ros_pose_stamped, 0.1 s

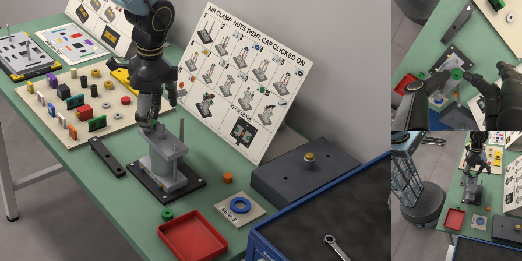R 624 -141 154, 0 0 -100, 77 64 0, 26, tips 0 -26 176, 30 96 176, 0 24 178, -30 94 176. Base. Camera -7 -1116 981, 50 63 -60, 80 -60 4
pose: {position: {x: 0.6244, y: -0.1409, z: 0.1541}, orientation: {x: 0.427, y: 0.904, z: -0.001, w: 0.001}}
gripper: {position: 0.0261}
thumb: {thumb_x: 0.0000, thumb_y: -0.0259, thumb_z: 0.1758}
index: {index_x: 0.0303, index_y: 0.0960, index_z: 0.1760}
middle: {middle_x: 0.0000, middle_y: 0.0235, middle_z: 0.1779}
ring: {ring_x: -0.0303, ring_y: 0.0943, ring_z: 0.1763}
base: {forward: 0.0000, left: 0.0000, turn_left: 0.000}

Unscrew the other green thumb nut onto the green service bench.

pose: {position: {x: 0.6240, y: -0.1404, z: 0.1538}, orientation: {x: 0.619, y: 0.785, z: -0.001, w: 0.001}}
gripper: {position: 0.0290}
thumb: {thumb_x: 0.0000, thumb_y: -0.0270, thumb_z: 0.1760}
index: {index_x: 0.0303, index_y: 0.0950, index_z: 0.1758}
middle: {middle_x: 0.0000, middle_y: 0.0247, middle_z: 0.1779}
ring: {ring_x: -0.0303, ring_y: 0.0942, ring_z: 0.1763}
base: {forward: -0.0002, left: 0.0000, turn_left: 0.000}
